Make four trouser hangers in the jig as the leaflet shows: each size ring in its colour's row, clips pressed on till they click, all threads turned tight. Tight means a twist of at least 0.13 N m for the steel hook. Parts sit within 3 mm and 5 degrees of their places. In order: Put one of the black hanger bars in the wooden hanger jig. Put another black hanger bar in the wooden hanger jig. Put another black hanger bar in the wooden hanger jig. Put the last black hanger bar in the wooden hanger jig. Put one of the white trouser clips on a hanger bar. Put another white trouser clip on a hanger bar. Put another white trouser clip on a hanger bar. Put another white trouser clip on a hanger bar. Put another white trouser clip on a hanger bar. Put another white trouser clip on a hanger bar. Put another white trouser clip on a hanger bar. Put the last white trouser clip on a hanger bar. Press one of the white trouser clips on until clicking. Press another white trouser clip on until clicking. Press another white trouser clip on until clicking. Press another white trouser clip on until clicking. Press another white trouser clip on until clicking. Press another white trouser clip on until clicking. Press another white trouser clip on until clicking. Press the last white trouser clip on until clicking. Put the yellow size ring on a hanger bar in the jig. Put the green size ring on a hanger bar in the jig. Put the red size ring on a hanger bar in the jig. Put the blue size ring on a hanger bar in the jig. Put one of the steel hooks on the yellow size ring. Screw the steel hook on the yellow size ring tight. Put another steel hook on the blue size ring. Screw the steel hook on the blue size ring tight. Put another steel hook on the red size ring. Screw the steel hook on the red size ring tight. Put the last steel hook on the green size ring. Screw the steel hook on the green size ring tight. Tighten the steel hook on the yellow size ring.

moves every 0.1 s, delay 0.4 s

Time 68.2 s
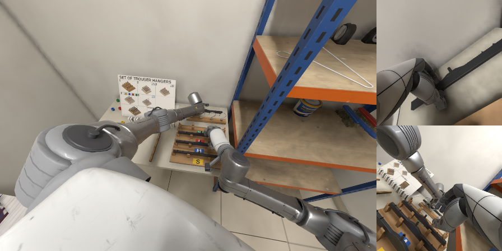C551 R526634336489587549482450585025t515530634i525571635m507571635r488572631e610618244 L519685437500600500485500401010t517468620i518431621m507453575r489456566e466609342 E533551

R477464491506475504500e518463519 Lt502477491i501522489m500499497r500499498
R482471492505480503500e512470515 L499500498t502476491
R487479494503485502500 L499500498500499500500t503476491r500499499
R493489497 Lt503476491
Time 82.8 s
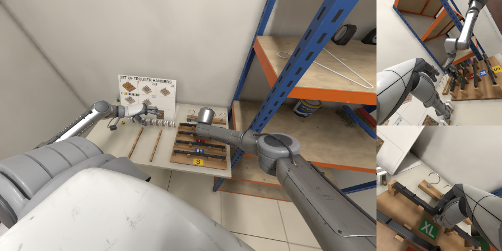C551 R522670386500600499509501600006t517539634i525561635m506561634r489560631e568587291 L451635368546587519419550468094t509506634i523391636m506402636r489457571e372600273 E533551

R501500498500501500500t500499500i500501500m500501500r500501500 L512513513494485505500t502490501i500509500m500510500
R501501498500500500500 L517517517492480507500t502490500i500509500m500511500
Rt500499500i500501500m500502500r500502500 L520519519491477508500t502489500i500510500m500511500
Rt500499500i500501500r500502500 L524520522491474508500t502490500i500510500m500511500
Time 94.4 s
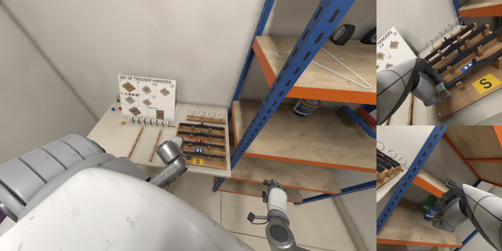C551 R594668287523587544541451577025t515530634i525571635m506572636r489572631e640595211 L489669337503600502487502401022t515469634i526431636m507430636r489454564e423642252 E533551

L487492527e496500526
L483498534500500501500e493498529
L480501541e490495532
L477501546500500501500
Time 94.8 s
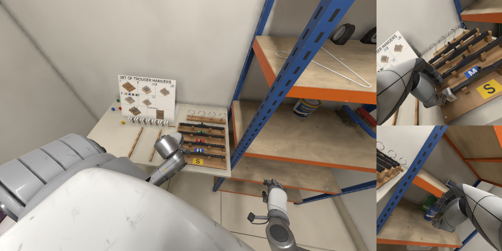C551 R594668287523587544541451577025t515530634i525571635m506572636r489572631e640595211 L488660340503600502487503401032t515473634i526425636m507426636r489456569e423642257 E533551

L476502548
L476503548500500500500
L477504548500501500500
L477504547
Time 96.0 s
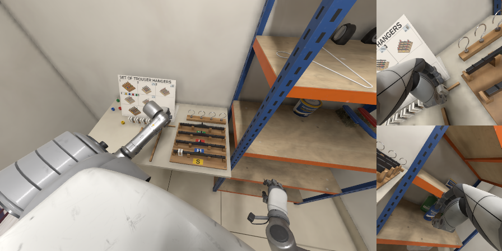C551 R594668286523587544541451577025t515530634i525571635m506572636r489572631e640595210 L464664391501600500486500401032t515473634i526425636m507425636r489456571e414634293 E533551

L497504505
hold
hold
hold
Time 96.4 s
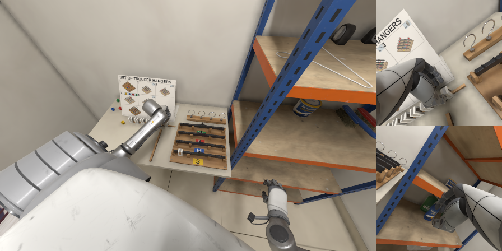C551 R594668286523587544541451577025t515530634i525571635m506572636r489572631e640595210 L462666396500600500486500401032t515473634i526425636m507425636r489456571e414633296 E533551

hold
L499507498
L499515498
L500517498
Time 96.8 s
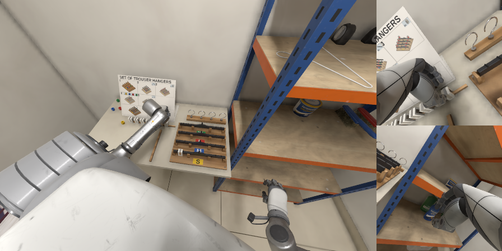C551 R594668286523587544541451577025t515530634i525571635m506572636r489572631e640595210 L461667397500600500486500401032t515473634i526425636m507425636r489456571e414633297 E533551

L500514498
L500509499
L500504499
hold
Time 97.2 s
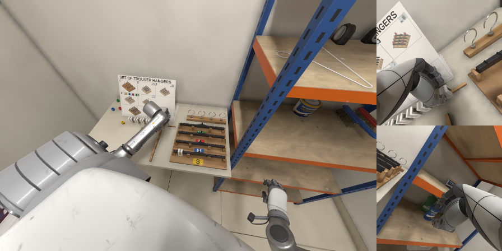C551 R594668286523587544541451577025t515530634i525571635m506572636r489572631e640595210 L461671397500600500486500401032t515473634i526425636m507425636r489456571e415633296 E533551

hold
hold
L499499499500501500500t501496500i500506500m500505500
Lt501494500i500507499m500506499
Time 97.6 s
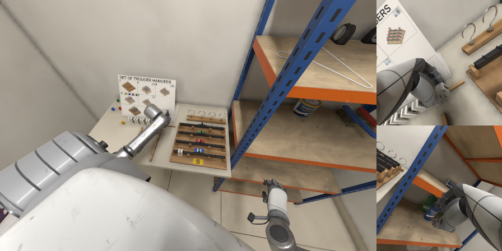C551 R594668286523587544541451577025t515530634i525571635m506572636r489572631e640595210 L461675397500600500486500401032t515473634i526425636m507425636r489456571e416634295 E533551

Lm500506499
Lt500496499i499504499
Lt502482494i498510497m499509496r500500498
L500497499t504467486i497517494m499515493r500500497
L500485499t504464484i497520493m499518492r500500497
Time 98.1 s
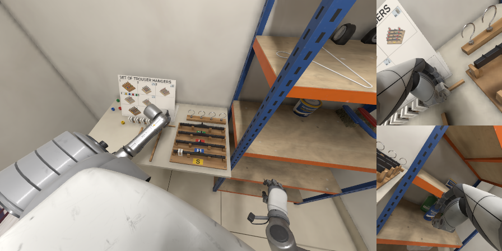C551 R594668286523587544541451577025t515530634i525571635m506572636r489572631e640595210 L461675397500600500485500401023t515469634i526431636m507430635r489456571e415634295 E533551

L501471499t504466485r500500497
L504465495t503468486i498519493m499516493r500500497
L509466490t502472489i499515494m499513494r500500497e498496508
L519473483t501480493i499511496m499509496r500499497e503500504
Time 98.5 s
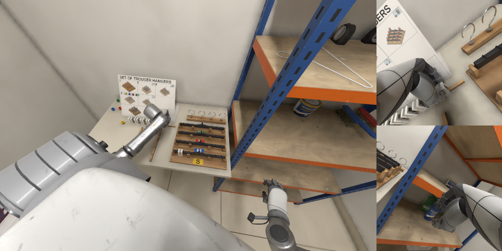C551 R594668286523587544541451577025t515530634i525571635m506572636r489572631e640595210 L461674397500600500485500401016t516465633i525433635m507433634r489456569e415634295 E533551

L528481476t500486496i499508498m499506498r500499497
L535487471t500491497i499505498m499504498r500499497
L539489467t499494498i499504499m500503499r500499497
L541490465t499496499i499503499m500502499
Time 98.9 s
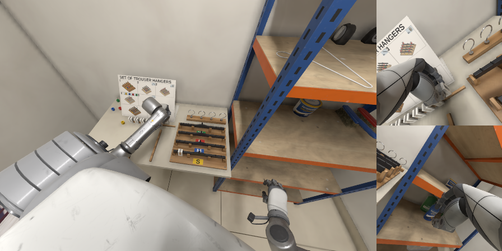C551 R594668286523587544541451577025t515530634i525571635m506572636r489572631e640595210 L464660394500600500485500401016t516466633i526434635m507433634r489456565e414632297 E533551

L541492465500500500500t499493498i499504499m500503499r500499499
L541493465t500485496i499507498m499506498r500499501
L541494465t501478493i499511497m499509496
L541495466t501477492i498512496m499510496r500499500e529508496
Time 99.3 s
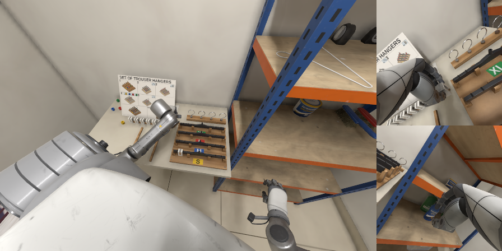C551 R594668286523587544541451577025t515530634i525571635m506572636r489572631e640595210 L479655382500600500486501401018t516467634i526433635m507433635r489455561e420636295 E533551

L541495466t501478493m500511496r500500499e530507496
L540495465t501481494m500510497e532507494
L540495465t500482495i499510497m500508497e534506493
L540496466t500486496i499508498m499507498e532504495
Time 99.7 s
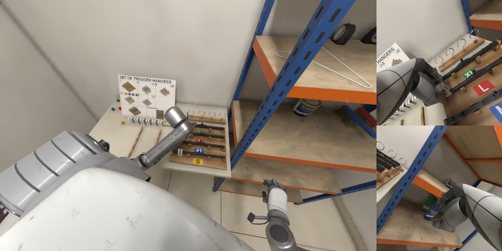C551 R594668286523587544541451577025t515530634i525571635m506572636r489572631e640595210 L497652367500600501486501401017t516466634i526433635m507433635r489454562e432641291 E533551

L541498466t499489497i500506498m499505498e525500504
L540501466t499492498i500504499m500503499e524500503
L539506466t499495499m500502499e527501494
L538511467t498496499i499503499r500500501e528502487
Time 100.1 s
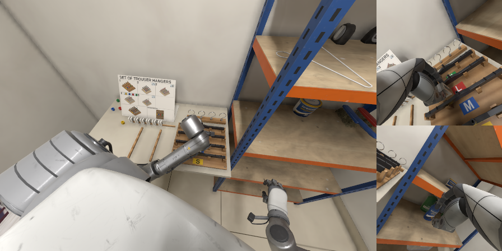C551 R594668286523587544541451577025t515530634i525571635m506572636r489572631e640595210 L514650353500600501486501401017t516467634i525434635m507433635r489454560e444644288 E533551

L535514470t499497499i499502499m500501499r500501502e524501486
L527513476t499498499r500501503e519501488
L519509483t499498500i500501500r500501504e513500491
L509505491t499493498i500503499m500502499r500501503e507500496
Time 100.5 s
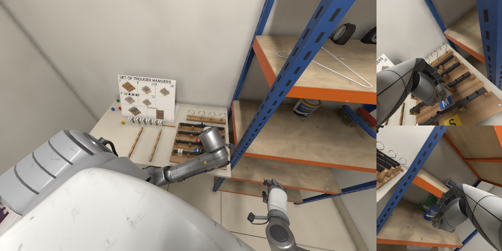C551 R594668286523587544541451577025t515530634i525571635m506572636r489572631e640595210 L532651338500600501486501401019t516468634i526434635m507433635r489454560e456645287 E533551

Lt500487497i499505499m500505499r500500501
Lt500483495i499507498m499506498r500500498
Lt500486496r500499497
Lt500489497
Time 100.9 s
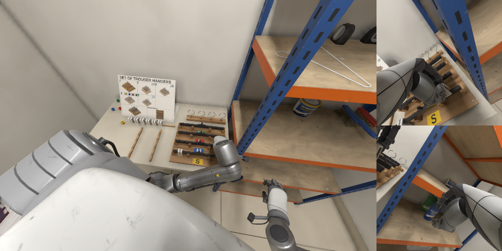C551 R594668287523587544541451577025t515530634i525571635m506572636r489572631e639595211 L543657329500600501486501401020t515469634i526433635m507433635r489455564e463645282 E533551

Lt499491498i499506498m500505498r500499498
Lt499493499i499505499m500504499r500499498
Lt499494499i499504499m500503499
Lt499495498i500503499m500502499r500500501
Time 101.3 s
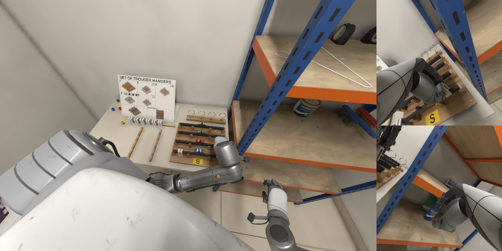C551 R594668286523587544541451577025t515530634i525571635m506572636r489572631e640595210 L544657329500600501485501401018t516467634i526433635m506433635r489455563e464645282 E533551

L497500500t499496498i500502499r500501502
Lt499497499m500501500r500502503
Lt499495499m500502500r500501503
L499499500t500489498i499504499m500504499
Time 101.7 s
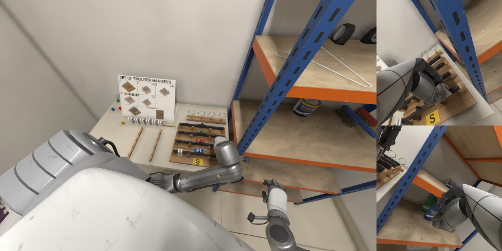C551 R594668286523587544541451577025t515530634i525571635m506572636r489572631e640595210 L543657329500600500485500401019t515468635i525434635m507433635r489453561e464645282 E533551

Lt500483495i499507498m500507497r500499500
L499499501500499500500t500486496m500506497r500499498
L499500502500497500500t499490498i499506499m500505498r500499497
L499503503500497500500t499493498i499504499m499504498
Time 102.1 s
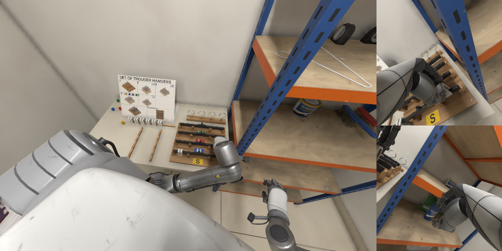C551 R594668286523587544541451577025t515530634i525571635m506572636r489572631e640595210 L543657329500600500485501401019t515468634i526434635m507433636r489455564e464645282 E533551

L499508501t499495499i499503499m499503499
L499513500t499496499i500502499m500502499r500501501
L499515500t499497499r500501502
L498515500t499497500i500502500m500501500r500501503
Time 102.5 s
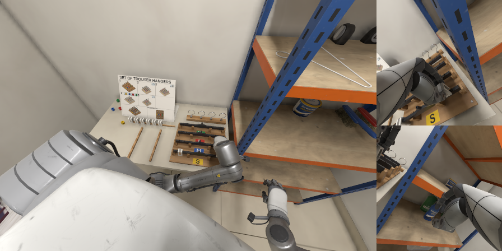C551 R594668286523587544541451577025t515530634i525571635m506572636r489572631e640595210 L543657330500600500488500401018t516467634i526434635m507433635r489454562e464645281 E533551

L498515499t499497499i500501500r500501503
L499512499t499495499i500502500
L499508499t499496499r500501502
L499505500t499497499
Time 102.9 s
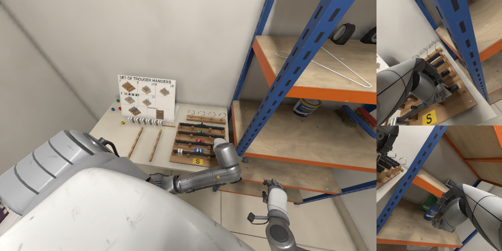C551 R594668286523587544541451577025t515530634i525571635m506572636r489572631e640595210 L543663330500600500489500401019t515469634i526434635m507433635r489455563e463645280 E533551

Lt499498499i499501499r500500502
Lt500498499
Lt500498500
Lt500494499i500502500m500502499
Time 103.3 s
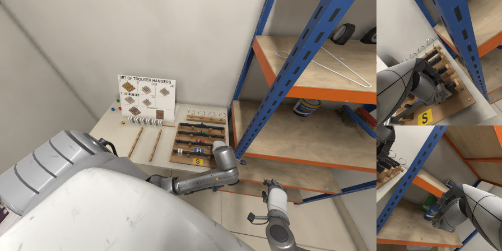C551 R594668286523587544541451577025t515530634i525571635m506572636r489572631e640595210 L543668330500600500489500401020t515468634i526433636m507433636r489456566e461646279 E533551

Lt500489497i500504499m500504498r500500499
Lt501485496i499507498m500506497r500500497
Lt500493499i499503499m500503499r500500499
Lt500501500i500499500m500500501r500500501
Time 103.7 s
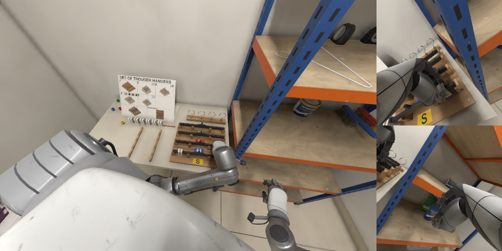C551 R594668286523587544541451577025t515530634i525571635m506572636r489572631e640595210 L543668330500600500489500401020t515469634i525433635m507433636r489456568e461646279 E533551

Lt500502500i500499500m500499500
Lt500502500i500499500m500499500
Lt500502500i500499500m500499500
Li500498500m500498500
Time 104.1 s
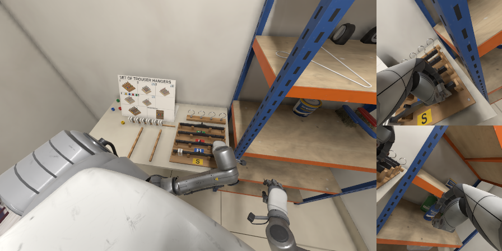C551 R594668286523587544541451577025t515530634i525571635m506572636r489572631e640595210 L543668330500600500489500401019t516468634i525433635m507433635r489456566e461646279 E533551

L498492500t499505500i500494500m500494500r500500501
L498480500t499503500i500494500m500494500r500501502e506498507
L494473503r500501503
L486475509
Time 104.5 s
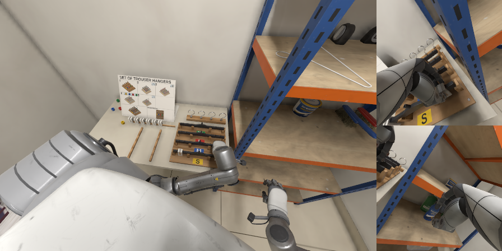C551 R594668286523587544541451577025t515530634i525571635m506572636r489572631e640595210 L543668330500600500489500401023t515470634i526432635m507432636r489456567e461646279 E533551

L477481516r500500502
L469485522
L463489526e476498515
L458493530e469497516
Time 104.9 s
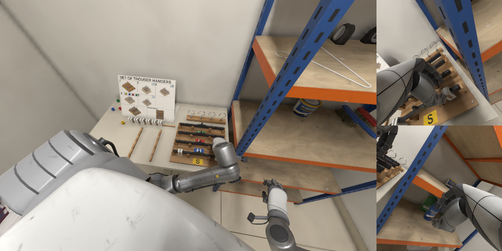C551 R594668287523587544541451577025t515530634i525571635m506572636r489572631e639595211 L542660331500600500488501401032t515474634i526426635m507426636r489457570e462645281 E533551

L455496532e466496514
L454498532500500500500e465495512
L454500532e464494510
L455501532e464492509
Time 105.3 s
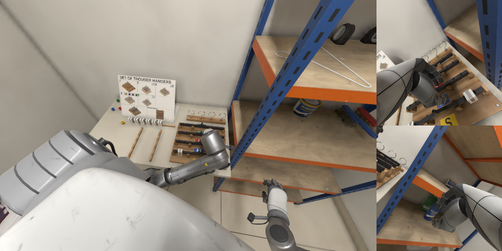C551 R594668287523587544541451577025t515530634i525571635m506572636r489572631e639595211 L529654341500600500488500401032t515474634i526426635m507425636r489457571e455645285 E533551

L455503532
L455505532500501500500
L455507532
L456507532
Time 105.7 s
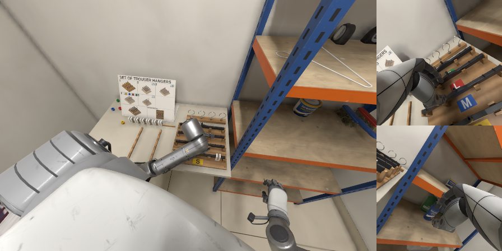C551 R594668286523587544541451577025t515530634i525571635m506572636r489572631e640595210 L510654355500600500488500401032t515474634i526426635m507425636r489457571e440643290 E533551

L456507531e468486505
L455508531501500501500
L455508531
L456507531501500500500
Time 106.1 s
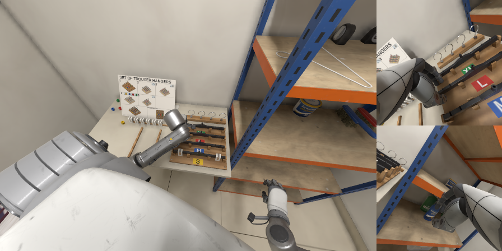C551 R594668286523587544541451577025t515530634i525571635m506572636r489572631e640595210 L491657369500600499487499401032t515474634i526426635m507425636r489457571e425639292 E533551

L458507530
L461507528501500500500
L467505523
L476503516
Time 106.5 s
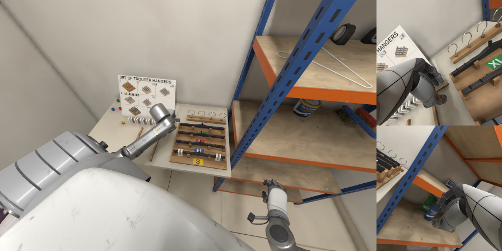C551 R594668286523587544541451577025t515530634i525571635m506572636r489572631e640595210 L472661383500600499487499401032t515474634i526426635m507425636r489457571e412633294 E533551

L483502510
L487502508
L489503507
L490505506
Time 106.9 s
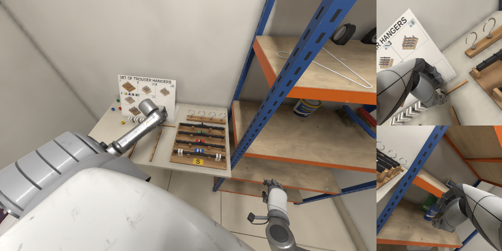C551 R594668286523587544541451577025t515530634i525571635m506572636r489572631e640595210 L457664394500600499487499401032t515474634i526426635m507425636r489457571e405627297 E533551

L493506504
hold
hold
L500499498500501500500
